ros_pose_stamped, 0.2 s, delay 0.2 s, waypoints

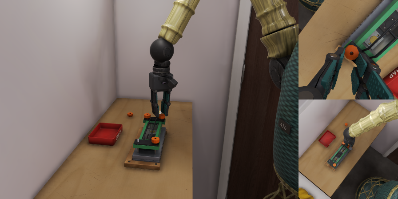R 537 -274 985, 0 0 -100, 97 25 0, 24. Camera 631 662 1364, -5 -94 -34, -100 5 1
pose: {position: {x: 0.5372, y: -0.2739, z: 0.9854}, orientation: {x: 0.612, y: 0.790, z: 0.002, w: 0.002}}
gripper: {position: 0.0243}

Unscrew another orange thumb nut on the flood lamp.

pose: {position: {x: 0.5209, y: -0.2702, z: 0.9854}, orientation: {x: 0.881, y: 0.474, z: 0.002, w: 0.002}}
gripper: {position: 0.0316}
